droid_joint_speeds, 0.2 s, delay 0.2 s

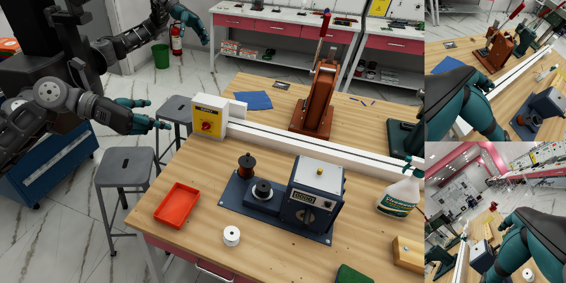R joints 54 82 -19 133 -119 66 -58, 508 -283 482, 65 65 -38, 70 -71 0, 72, tips 15 -12 123, 15 105 124, 6 43 75, -10 40 66. L joints 93 67 -46 122 85 -93 122, 473 227 487, 38 -71 -59, -68 -65 34, 96, tips 15 12 123, 21 -106 124, 4 -106 125, -13 -107 122. Torso joints 300. Base. Camera 747 -769 859, -15 73 -66, 98 20 0

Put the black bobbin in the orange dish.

[0.01, -0.32, -0.13, -0.30, 0.88, -0.61, 0.93, 0.26, 0.000, 0.000, 0.000, 0.000, 0.000, 0.000, 0.000, 0.000, 0.000, 0.000, 0.000, 0.000, 0.01, -0.01, 0.00, -0.01, 0.00, -0.01, 0.00, 0.00, 0.000, 0.000, 0.000, 0.000, 0.000, 0.000, 0.000, 0.000, 0.000, 0.000, 0.000, 0.000, -0.004, 0.000, 0.000, 0.00]
